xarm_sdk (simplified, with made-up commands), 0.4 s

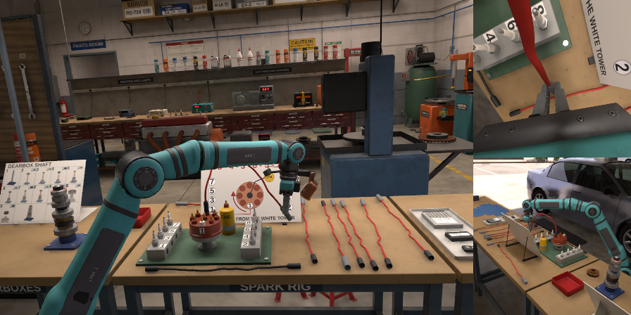R 744 -516 96, -8 10 -99, 99 14 -7, 11. Base. Camera -482 -851 598, 90 38 -22, 37 -92 -7
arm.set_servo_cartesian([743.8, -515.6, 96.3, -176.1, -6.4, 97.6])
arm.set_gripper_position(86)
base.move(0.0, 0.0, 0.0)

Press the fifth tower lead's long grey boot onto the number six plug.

arm.set_servo_cartesian([703.6, -468.9, 134.0, -178.5, -23.8, 88.9])
arm.set_gripper_position(0)
base.move(0.0, 0.2, 0.0)
